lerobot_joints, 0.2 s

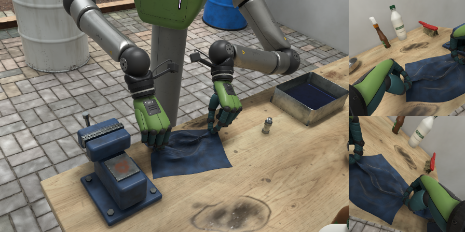R joints 79 -5 -90 51 74 -47 11, 645 182 941, 2 0 -100, 65 76 1, 0, tips 16 39 123, 16 55 124, 6 45 63, -10 43 56, -22 42 51. L joints 16 47 -25 124 10 -87 90, 519 304 942, 33 -17 -93, -68 -73 -11, 0, tips 16 -39 123, 16 -54 124, 7 -44 64, -10 -43 56, -22 -42 51. Camera 1224 361 1518, -77 -19 -62, -30 95 9
{"right_j1.pos": 79.0, "right_j2.pos": -5.5, "right_j3.pos": -90.2, "right_j4.pos": 51.0, "right_j5.pos": 73.9, "right_j6.pos": -46.6, "right_j7.pos": 10.5, "right_grip.pos": 0, "right_thumb_x.pos": 15.5, "right_thumb_y.pos": 39.5, "right_thumb_z.pos": 122.6, "right_index_x.pos": 16.4, "right_index_y.pos": 54.8, "right_index_z.pos": 123.9, "right_middle_x.pos": 6.4, "right_middle_y.pos": 44.8, "right_middle_z.pos": 62.8, "right_ring_x.pos": -10.1, "right_ring_y.pos": 43.2, "right_ring_z.pos": 55.7, "right_little_x.pos": -22.3, "right_little_y.pos": 41.8, "right_little_z.pos": 50.8, "left_j1.pos": 15.6, "left_j2.pos": 47.3, "left_j3.pos": -24.8, "left_j4.pos": 124.4, "left_j5.pos": 9.8, "left_j6.pos": -87.4, "left_j7.pos": 89.7, "left_grip.pos": 0, "left_thumb_x.pos": 16.0, "left_thumb_y.pos": -39.1, "left_thumb_z.pos": 123.1, "left_index_x.pos": 16.5, "left_index_y.pos": -54.3, "left_index_z.pos": 124.0, "left_middle_x.pos": 6.7, "left_middle_y.pos": -44.4, "left_middle_z.pos": 63.5, "left_ring_x.pos": -10.1, "left_ring_y.pos": -42.8, "left_ring_z.pos": 56.3, "left_little_x.pos": -21.6, "left_little_y.pos": -42.1, "left_little_z.pos": 51.5}

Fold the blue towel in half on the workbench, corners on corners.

{"right_j1.pos": 78.6, "right_j2.pos": -4.4, "right_j3.pos": -88.4, "right_j4.pos": 51.0, "right_j5.pos": 76.9, "right_j6.pos": -46.4, "right_j7.pos": 4.7, "right_grip.pos": 0, "right_thumb_x.pos": 16.3, "right_thumb_y.pos": 51.3, "right_thumb_z.pos": 118.0, "right_index_x.pos": 18.3, "right_index_y.pos": 43.3, "right_index_z.pos": 119.2, "right_middle_x.pos": 6.4, "right_middle_y.pos": 44.7, "right_middle_z.pos": 63.5, "right_ring_x.pos": -10.2, "right_ring_y.pos": 43.4, "right_ring_z.pos": 55.5, "right_little_x.pos": -22.0, "right_little_y.pos": 41.8, "right_little_z.pos": 50.8, "left_j1.pos": 18.0, "left_j2.pos": 44.3, "left_j3.pos": -29.2, "left_j4.pos": 126.7, "left_j5.pos": 3.3, "left_j6.pos": -96.4, "left_j7.pos": 93.0, "left_grip.pos": 0, "left_thumb_x.pos": 16.0, "left_thumb_y.pos": -42.1, "left_thumb_z.pos": 122.0, "left_index_x.pos": 17.5, "left_index_y.pos": -51.4, "left_index_z.pos": 122.9, "left_middle_x.pos": 6.7, "left_middle_y.pos": -44.4, "left_middle_z.pos": 63.7, "left_ring_x.pos": -10.7, "left_ring_y.pos": -42.1, "left_ring_z.pos": 56.7, "left_little_x.pos": -21.2, "left_little_y.pos": -42.0, "left_little_z.pos": 51.8}
